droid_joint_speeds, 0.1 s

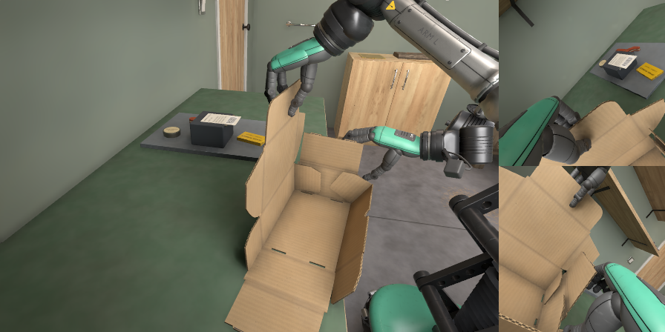R joints 12 13 -57 117 -58 -93 69, 432 -58 101, 52 -26 -81, 74 -33 58, 70, tips 16 5 125, 21 90 125, 4 89 125, -13 90 122, -27 92 108. L joints 71 19 -53 87 43 -79 29, 604 8 248, 6 -3 -100, -92 37 -7, 0, tips 14 -37 124, 23 -49 125, 2 -48 124, -14 -47 122, -27 -48 109. Torso joints 283. Base. Camera 620 532 425, 9 -85 -51, -99 -11 2

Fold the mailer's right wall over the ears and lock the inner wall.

[0.03, -0.27, -0.23, -0.32, -0.27, -0.13, -0.05, 0.27, -0.013, -0.010, -0.001, 0.000, 0.000, 0.000, 0.000, 0.000, 0.000, 0.000, 0.000, 0.000, 0.000, 0.000, 0.000, -0.25, 0.29, 0.04, 0.57, -0.17, 0.14, 0.16, 1.00, 0.000, 0.000, 0.000, 0.000, 0.000, 0.000, 0.000, 0.000, 0.000, 0.000, 0.000, 0.000, -0.017, -0.005, 0.004, 0.000, 0.000, 0.000, 0.00]
